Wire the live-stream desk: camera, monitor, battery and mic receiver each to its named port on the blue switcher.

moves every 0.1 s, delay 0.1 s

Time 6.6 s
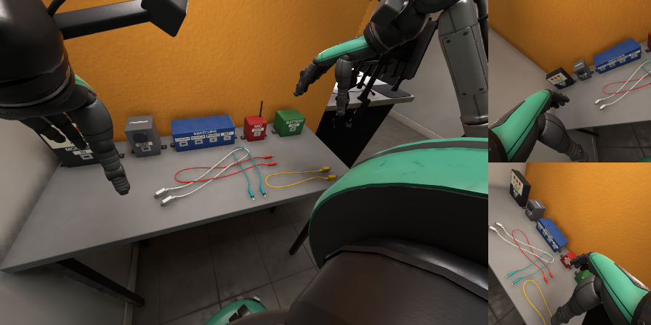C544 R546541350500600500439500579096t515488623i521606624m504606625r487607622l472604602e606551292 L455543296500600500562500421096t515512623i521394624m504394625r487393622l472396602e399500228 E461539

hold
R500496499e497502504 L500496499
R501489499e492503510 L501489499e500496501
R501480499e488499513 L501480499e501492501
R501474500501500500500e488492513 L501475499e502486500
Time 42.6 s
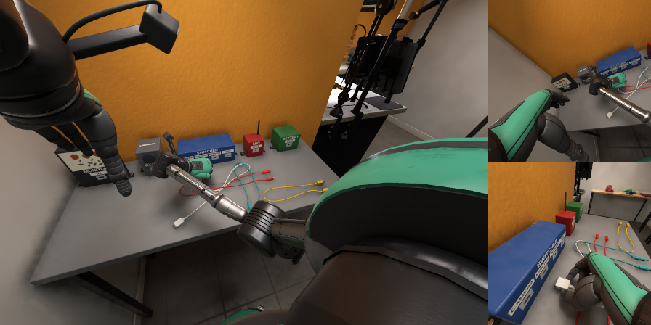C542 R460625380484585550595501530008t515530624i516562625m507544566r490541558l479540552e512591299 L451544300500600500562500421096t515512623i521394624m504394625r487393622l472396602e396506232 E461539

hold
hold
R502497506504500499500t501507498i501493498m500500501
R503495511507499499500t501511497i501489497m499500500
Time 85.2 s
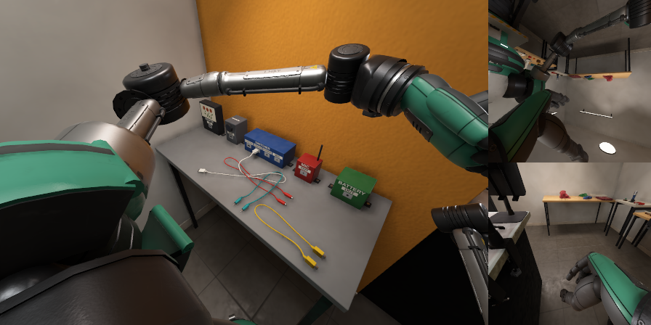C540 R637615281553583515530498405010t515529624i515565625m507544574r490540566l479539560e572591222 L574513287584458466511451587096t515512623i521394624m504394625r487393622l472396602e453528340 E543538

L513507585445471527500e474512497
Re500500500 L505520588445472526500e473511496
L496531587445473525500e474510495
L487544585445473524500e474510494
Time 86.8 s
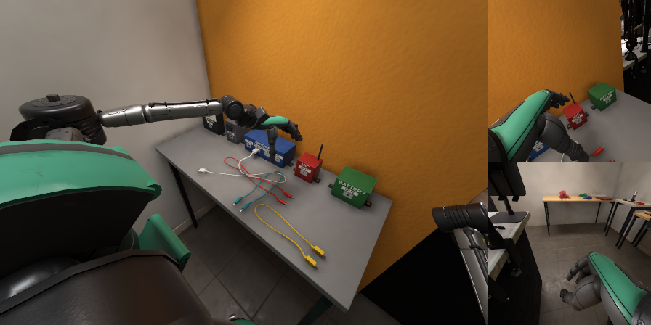C540 R637614281553583515530498405010t515529624i515565625m507544574r490540566l479539560e572591222 L527581365536591480422518440096t515512623i521394624m504394625r487393622l472396602e414535325 E543538

L481510492482493504500
L486507493487495503500
L491504495491497502500
L496501497
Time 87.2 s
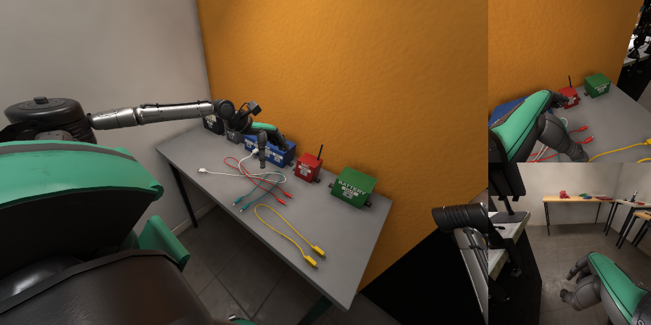C540 R637614281553583515530498405010t515529624i515565625m507544574r490540566l479539560e572591222 L521584361534587464427501432096t515512623i521394624m504394625r487393622l472396602e411535323 E543538

hold
L500500500500500500500
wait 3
Li499500500m500513500r500505501
Li497500500m500539491r500528499l501515506
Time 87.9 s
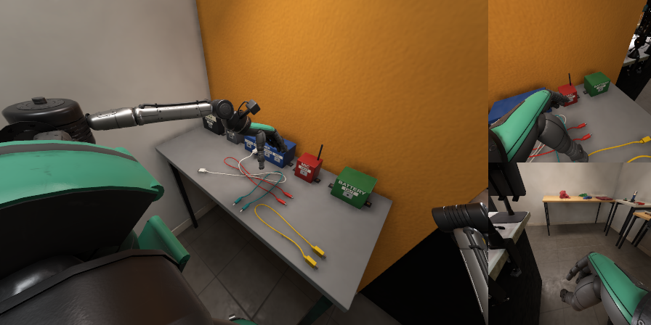C540 R637614281553583515530498405010t515529624i515565625m507544574r490540566l479539560e572591222 L520585361534586463427500432096t515512623i521394624m504397625r488394622l472396602e411535323 E543538

Li495500500m501556468r501560477l505546502
Li495500500m502545454r502558452l507563477
Lm502522461r505532448l506546454
Lr503507469l504517460
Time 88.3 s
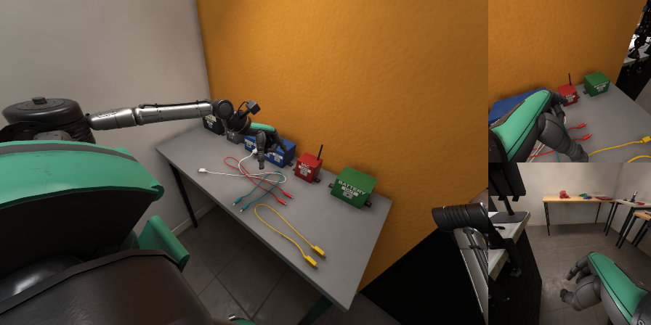C540 R637614281553583515530498405010t515529624i515565625m507544574r490540566l479539560e572591222 L520585361534586463427500432072t515512623i516395624m505454587r490458587l477455593e411535323 E543538

Lr500500493l501501482
Lm500500498r500500498l500498495
Lr499500498l500499496
hold
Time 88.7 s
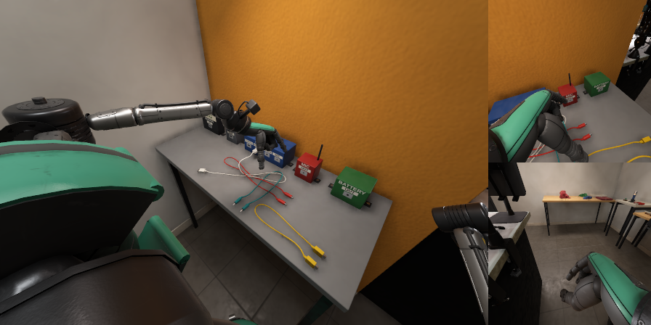C540 R637614281553583515530498405010t515529624i515565625m507544574r490540566l479539560e572591222 L520585361534587463427500432072t515512623i515395624m506456575r490460568l478461562e411535323 E543538

hold
hold
R507479496502498498500 L501519499t500499500i500504501
R514458492505497497500 L502538499t500494502i500512502
R518450490506496496500 L502547498t500488501i500517497
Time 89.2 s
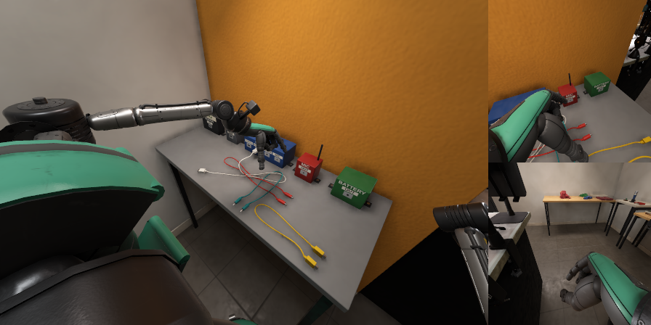C540 R639608280555582517532499405010t515529624i515565625m507544574r490540566l479539560e574590220 L521590361534586463427500432069t515511623i515397624m506456574r490460566l478461560e412536324 E543538

R521454489506496496500 L503546498t500486500i500514494
R529461485507496495500e518493484 L502547499t500489497i500511487
R536468482508495494500 L502546499t500491493i501511486
R540472480508494494500 L502546498501500500500t500489486i501511490
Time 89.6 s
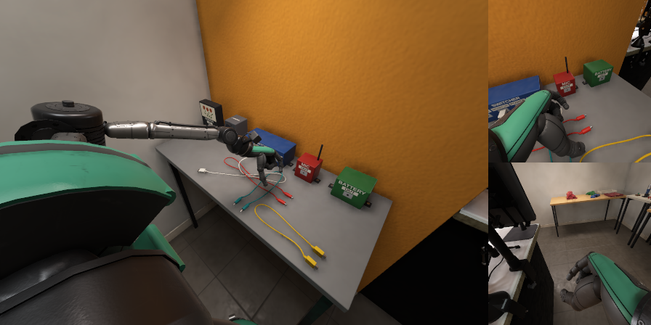C540 R650590275558576529537506407010t515529624i515565625m507544574r490540566l479539560e581588213 L522610361534586463427500432043t515496623i515418615m506456574r490460566l478461560e417539327 E543538

R542474478509494494500 L502544498t500490485i501510495
R543474478509494493500 L501527499t501489489i501509499
R540475480508495494500e514493480 L500509500t501489495i501505500
R524484487505497496500 L500500501t501490499i500505500
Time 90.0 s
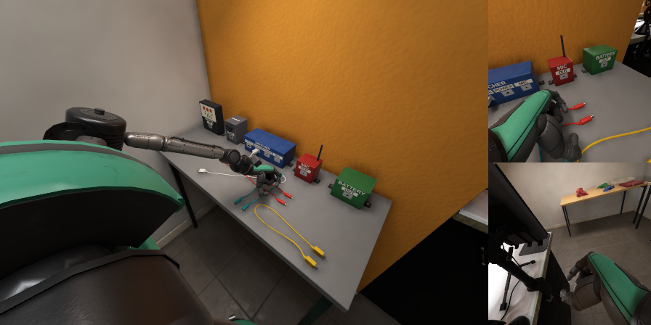C540 R668579266562566543546514412010t515529624i515565625m507544574r490540566l479539560e587586205 L523625360535586463427500432023t516482607i517431608m506456574r490460566l478461560e421543330 E543538

R509493495 Lt500496500i500503499r500500499
R500500500 Lt500491497i502513494m500500498r500499498l501500498
Lt500502500i500501500m499500500r500499500l501500500
Lt501499500m500500501r500500501
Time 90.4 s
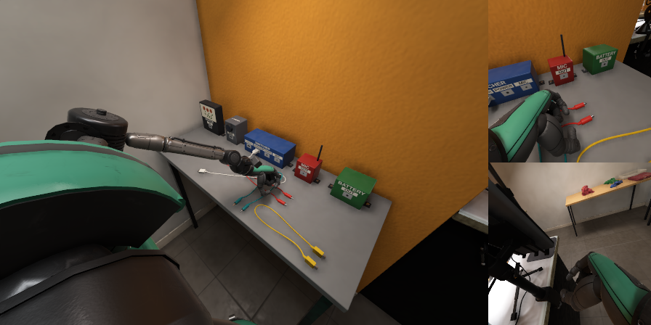C540 R672576265562563546548515414010t515529624i515565625m507544574r490540566l479539560e588586204 L523625361535587464427501432009t517472605i518440605m506457573r490460565l479461559e422543330 E543538

Lt501496499i500502500m501500500r500501500l500501500
R500500499 Lt502484494i503514493m500500497r500500497l500500497
Lt500499500i500499500m499500500r500499500l500501500
Lt500505502i499492503m500500501r500500501l500500501
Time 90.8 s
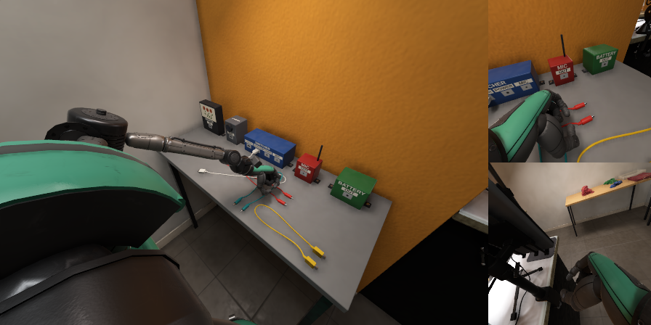C540 R672577265562563546548515414010t515529624i515565625m507544574r490540566l479539560e588586204 L523625361535587464427501432000t518464603i520445603m506457572r490460564l479461558e422543330 E543538

Lm500500502r500500502
hold
hold
hold
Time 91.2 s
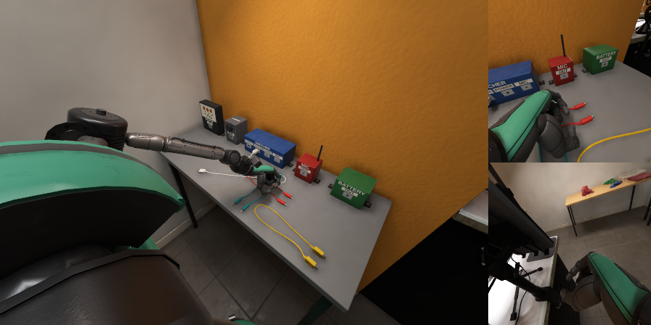C540 R672577264562563546548515414010t515529624i515565625m507544574r490540566l479539560e588586204 L523625361535587464427501432011t518472606i518434608m506457574r490460566l479461560e422543330 E543538

L507506493500497500500
L515512487500493500500i499500500e512498507
L518514484499493500500e514498508
L515513488499495499500
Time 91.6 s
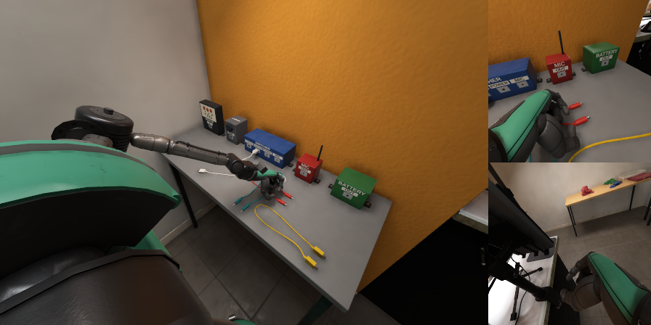C540 R672577264562563546548515414010t515529624i515565625m507544574r490540566l479539560e588586204 L528629356537586466432500427011t518472606i517434608m506457574r490460566l479461560e426542332 E543538

L509514492500497499500
L504514496
L501512499
L500509500
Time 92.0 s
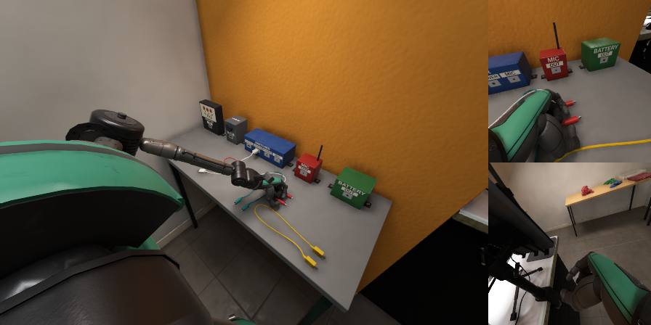C540 R672576264562563546548515414010t515529624i515565625m507544574r490540566l479539560e588586204 L530635354538586467434500425011t518472606i517434608m506457574r490460566l479461560e428546333 E543538

hold
hold
hold
L500502500
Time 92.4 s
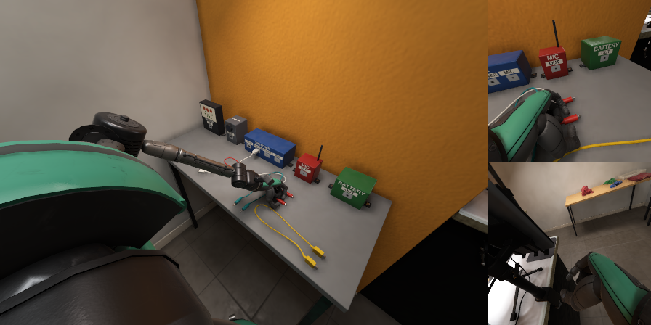C539 R672576264562563546548515414010t515529624i515565625m507544574r490540566l479539560e588586204 L530635354538586467434501425011t518472606i517434608m506457574r490460566l479461559e428547333 E543538

hold
L500502499499500500500
hold
Ll500499501
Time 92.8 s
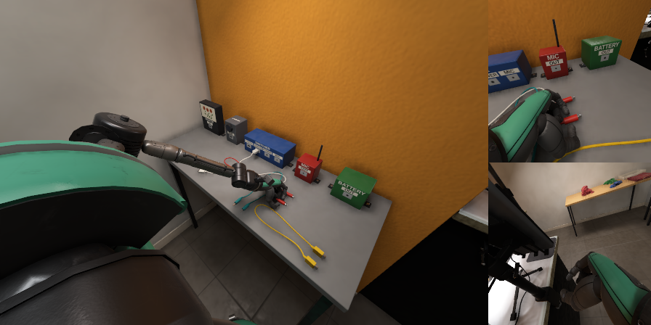C539 R672576264562563546548515414010t515529624i515565625m507544574r490540566l479539560e588586204 L530635355538586467434501425011t518472606i517434608m506457574r490460566l479461559e428547333 E543538

hold
Lt500495500i501505500
hold
Li501505500
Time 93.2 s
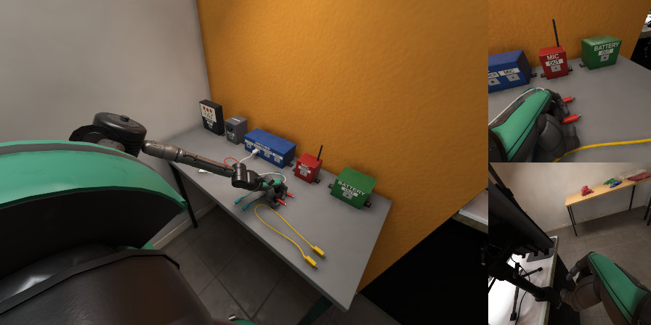C539 R672576264562563546548515414010t515529624i515565625m507544574r490540566l479539560e588586204 L530635354538586467434501425006t518468606i518438608m506457574r490460566l479461559e428547333 E543538

Li500505500
Lt500499500i500505500
Lt499498500i500505500
Lt500501499i500501499
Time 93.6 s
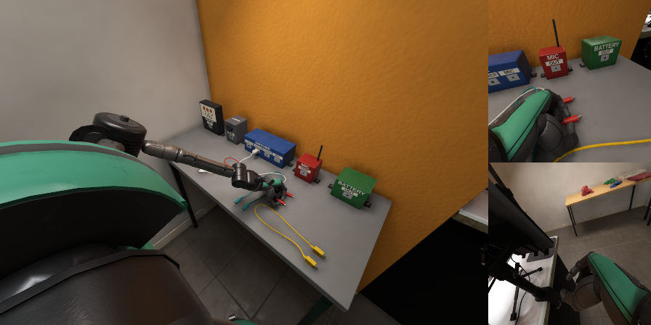C539 R672576264562563546548515414010t515529624i515565625m507544574r490540566l479539560e588586204 L530635355538586467434501425002t518467606i518442608m506457574r490460566l479461559e428547333 E543538

Lt500497499i501504498m500500499r500500499l500500499
Lt501494498i501506497m500500497r500500497l500500497
Lt501493498i501507497
L500498499m500500497r500500497l501500497
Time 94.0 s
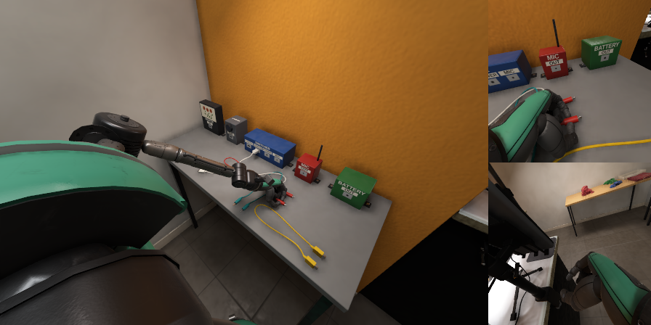C540 R672576264562563546548515414010t515529624i515565625m507544574r490540566l479539560e588586204 L530635355538586467434501425001t518466606i519443608m506457572r490460564l479461558e428547333 E543538

L499489499m500500497r500500497
L499481499i501506497m500500497r500500497l501499498
L500477500m500500497r500500497l500500498
L500482500
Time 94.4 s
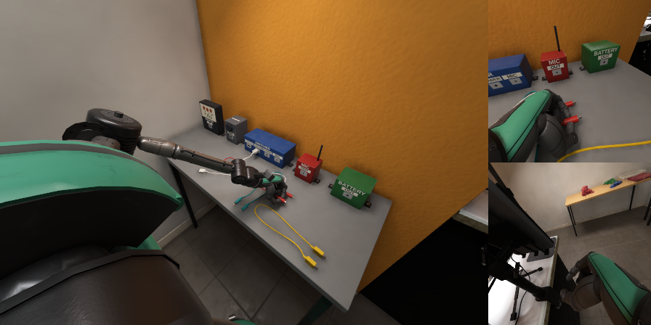C540 R672576264562563546548515414010t515529624i515565625m507544574r490540566l479539560e588586204 L530629354538586467434500425001t518466606i519444608m506457568r490460560l479460554e426544332 E543538

L501490499t500494497m500500497r500499497l500500498
hold
Lm500500497l500499498
Lm500499498r499499498
